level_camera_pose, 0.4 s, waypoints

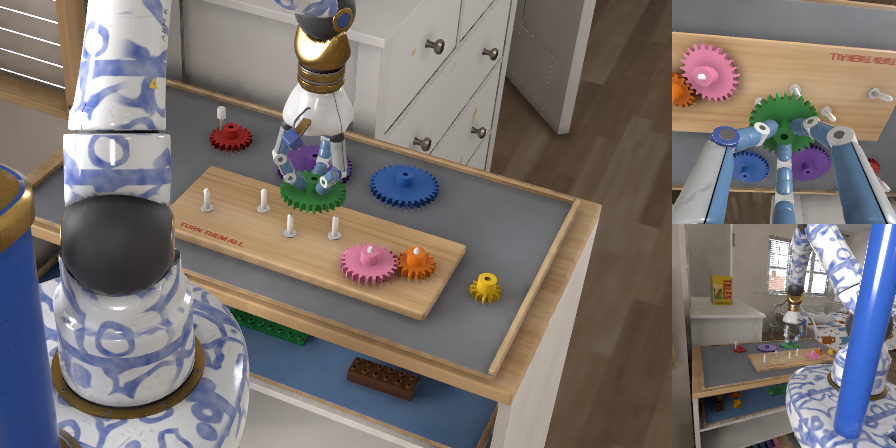R 14 864 1233, -1 100 0, -63 -1 77, 17, tips 0 -16 146, 15 8 145, -14 8 146. Base. Camera 963, 3 61 80, 100 -5 0
R504716558499600500437499577017t500500500i500500500m500500500 B500500500

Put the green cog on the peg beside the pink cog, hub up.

R511718551499600499439500579002t500512494i488491493m512491493
